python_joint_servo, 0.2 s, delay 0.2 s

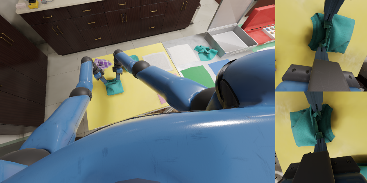R joints -15 52 19 19 -82 -81, 594 0 864, -27 27 -93, 96 6 -26, 2. L joints -5 42 37 16 -95 -85, 596 114 866, -27 -25 -93, -96 1 28, 3. Torso joints 740. Base. Camera 87 -19 1647, 38 -13 -91, -31 -95 0
right.servo_j([-0.266, 0.902, 0.325, 0.335, -1.435, -1.407])
right.gripper.move(0.002)
left.servo_j([-0.079, 0.742, 0.651, 0.275, -1.653, -1.477])
left.gripper.move(0.003)
torso.move(0.740)
base.move(0.000, 0.000, 0.000)

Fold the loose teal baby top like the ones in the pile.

right.servo_j([-0.271, 0.878, 0.378, 0.308, -1.374, -1.402])
right.gripper.move(0.029)
left.servo_j([-0.078, 0.728, 0.678, 0.269, -1.579, -1.493])
left.gripper.move(0.027)
